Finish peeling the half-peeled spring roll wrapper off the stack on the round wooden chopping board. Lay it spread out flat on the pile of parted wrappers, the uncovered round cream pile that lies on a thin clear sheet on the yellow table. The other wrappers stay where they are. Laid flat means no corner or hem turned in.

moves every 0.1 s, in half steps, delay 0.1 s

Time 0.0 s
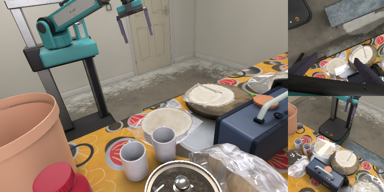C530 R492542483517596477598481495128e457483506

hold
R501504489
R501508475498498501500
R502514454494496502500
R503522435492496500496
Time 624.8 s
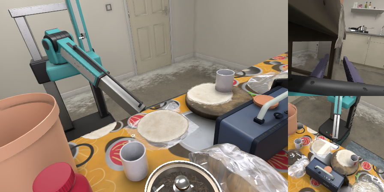C530 R443656404423494437437500577050e480645459

R472498475
R478496481499498502496
R487494489497498503500
R490494493497500503500
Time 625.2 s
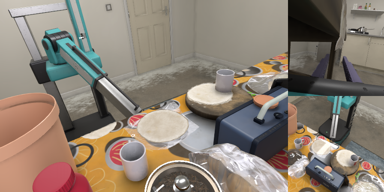C530 R437656398423492437436500577046e474646454

R495492495
R495490495499500502500
R497486497499500502500
R498486499499500502497
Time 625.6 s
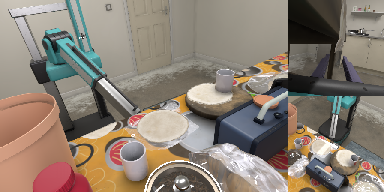C530 R435654397423489437436500577046e472646453

R498486499
R498488499498500501496
R500488500
R500488500
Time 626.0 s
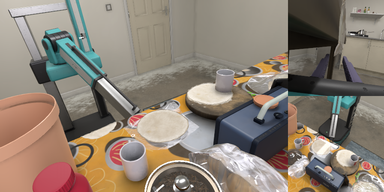C530 R434652397423488437436500577046e472645453

R500488500
R500488500
R500488500
R500488500
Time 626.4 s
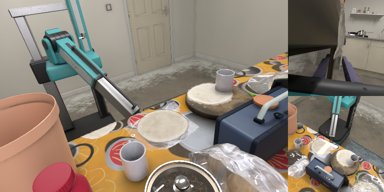C530 R434649397423488437436500577042e472643453

R500492500500500500497
hold
hold
hold
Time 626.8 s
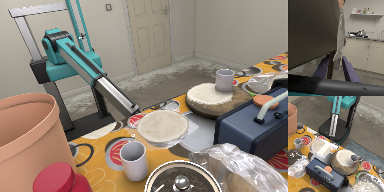C530 R434647397423488437436500577042e472641453

hold
hold
R500500500500500500461
hold
hold
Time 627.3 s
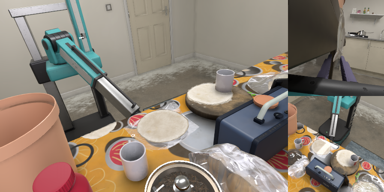C530 R434647397423488437436500577018e472641453

hold
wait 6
R505502503
R508504506
R511506509
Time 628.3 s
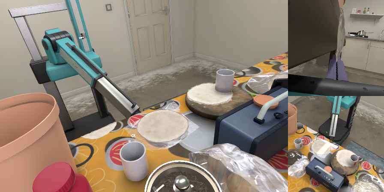C530 R435648397423488437436500577002e472641453

R511506509
R508506508
R508506508
R508506508
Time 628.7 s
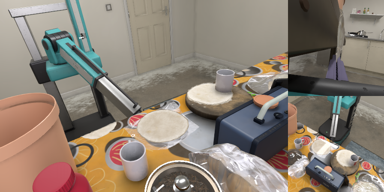C530 R437649399423488437436500577002e474643454

R510506507
R510504507
R510504507
R506504507
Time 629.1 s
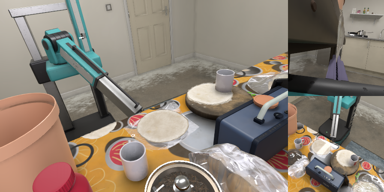C530 R439650400423488437436500577002e476644456

R503502503
hold
hold
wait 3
R513502509
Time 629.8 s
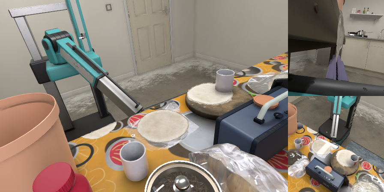C530 R439650401423488437436500577002e476644456

R523502516
R520502513
hold
hold
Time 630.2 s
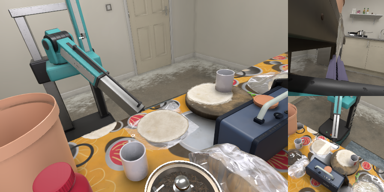C530 R442650403423488437436500577002e479644458

hold
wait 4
R495500497
R490500494
R486502494
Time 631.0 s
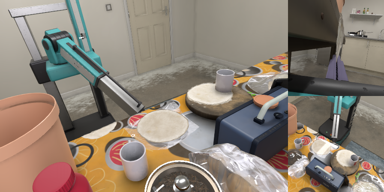C530 R442651403423488437436500577002e479644458

R486502494
R488500493
R488500493
R488500493
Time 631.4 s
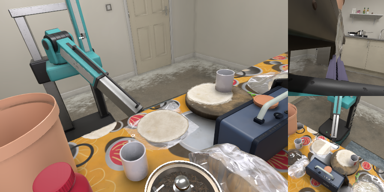C530 R439651401423488437436500577002e476644457

R488500493
R488500493
R488502493
R490502494
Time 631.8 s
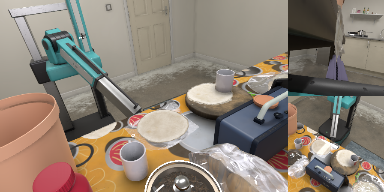C530 R437651400423488437436500577002e474645456

R490502494
hold
hold
hold
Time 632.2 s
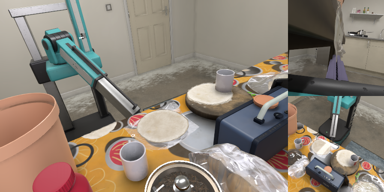C530 R435651399423488437436500577002e472645455

R500500500
hold
R500500500500500500540
R500500500500500500540
R500500500500500500540
R500500500500500500540
R500500500500500500538
hold
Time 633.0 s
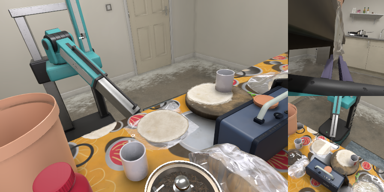C530 R435651399423488437436500577027e472645455

hold
hold
hold
hold
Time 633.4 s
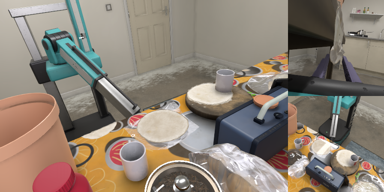C530 R435651399423488437436500577044e472645455

hold
hold
hold
R502506501502500499500
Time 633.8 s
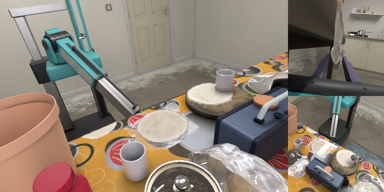C530 R435651399423488437436500577044e472645455

R507514502502500499503
R509518504502500499500
R507518504501500498505
R507518504
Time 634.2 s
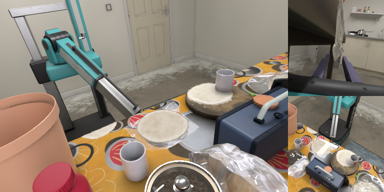C530 R436653400423488437436500577044e473646455

R507518504501500498500
R507518504
R507518504501500498500
R505512503
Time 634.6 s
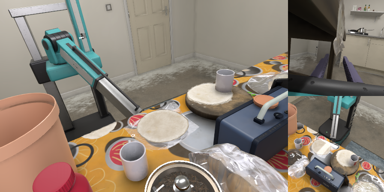C530 R437657401423490437436500577049e475649456

R502504501502500499500
hold
hold
hold
